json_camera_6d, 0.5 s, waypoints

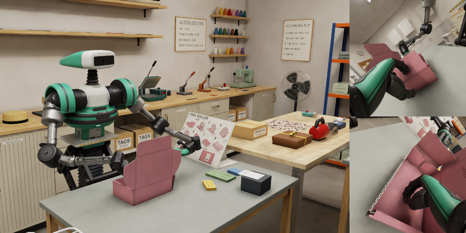R -196 370 1661, -1 98 20, 71 -14 69, 0, tips 15 41 123, 23 53 124, 6 55 124, -9 41 63, -21 39 57. L -35 266 1799, -45 86 -24, 56 48 68, 52, tips 15 -13 125, 23 -80 126, 6 -81 125, -10 -40 66, -21 -39 59. Base. Camera 726, 1 -98 -21
{"right": {"position": [-0.196, 0.370, 1.661], "rotation": [-0.700, -0.153, 0.698, 0.714, -0.136, 0.687], "gripper": 0.000, "thumb": [0.015, 0.041, 0.123], "index": [0.023, 0.053, 0.124], "middle": [0.006, 0.055, 0.124], "ring": [-0.009, 0.041, 0.063], "little": [-0.021, 0.039, 0.057]}, "left": {"position": [-0.035, 0.266, 1.799], "rotation": [-0.702, -0.170, 0.692, 0.556, 0.476, 0.681], "gripper": 0.052, "thumb": [0.015, -0.013, 0.125], "index": [0.023, -0.080, 0.126], "middle": [0.006, -0.081, 0.125], "ring": [-0.010, -0.040, 0.066], "little": [-0.021, -0.039, 0.059]}, "base": [0.000, 0.000, 0.000]}

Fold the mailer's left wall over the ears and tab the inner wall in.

{"right": {"position": [-0.198, 0.378, 1.663], "rotation": [-0.701, -0.159, 0.695, 0.713, -0.132, 0.689], "gripper": 0.002, "thumb": [0.015, 0.039, 0.124], "index": [0.024, 0.056, 0.125], "middle": [0.007, 0.056, 0.125], "ring": [-0.010, 0.041, 0.064], "little": [-0.021, 0.039, 0.058]}, "left": {"position": [-0.077, 0.278, 1.757], "rotation": [-0.702, -0.169, 0.692, 0.620, 0.333, 0.710], "gripper": 0.052, "thumb": [0.015, -0.013, 0.125], "index": [0.024, -0.081, 0.125], "middle": [0.006, -0.080, 0.125], "ring": [-0.010, -0.041, 0.066], "little": [-0.021, -0.039, 0.059]}, "base": [0.000, 0.000, 0.000]}
